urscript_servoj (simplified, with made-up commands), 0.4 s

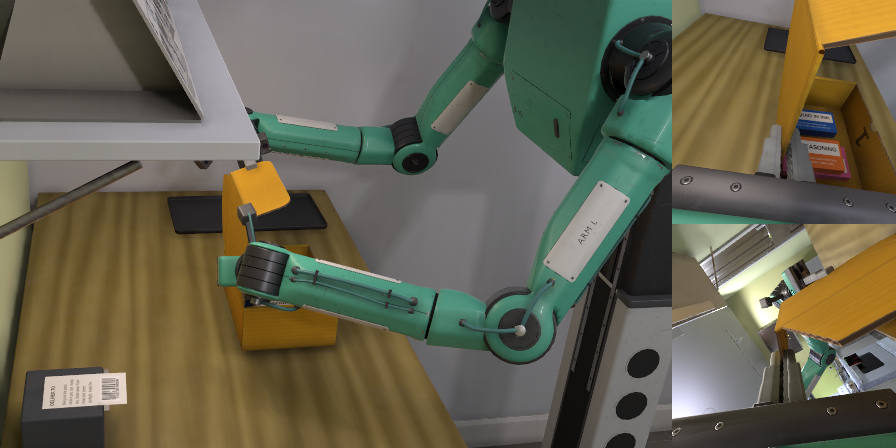R joints 18 23 -4 81 113 -89 28, 583 -202 256, 2 100 0, -35 0 -94, 1. L joints 28 11 -31 75 80 -70 106, 614 -23 141, 0 -88 -48, -100 1 -1, 7. Torso joints 868. Base. Camera 822 1290 862, -24 -87 -42, -97 22 9
right: servoj([0.3223, 0.3999, -0.0766, 1.4091, 1.9722, -1.5453, 0.4932])
right: rq_move(252)
left: servoj([0.4960, 0.1875, -0.5334, 1.3022, 1.3970, -1.2201, 1.8555])
left: rq_move(238)
set_torso([0.868])
set_base([0.000, 0.000, 0.0000])

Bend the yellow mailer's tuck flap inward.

right: servoj([0.3096, 0.3541, -0.0332, 1.3718, 1.9302, -1.5891, 0.0159])
right: rq_move(255)
left: servoj([0.4966, 0.1868, -0.5306, 1.2997, 1.4035, -1.2235, 1.8585])
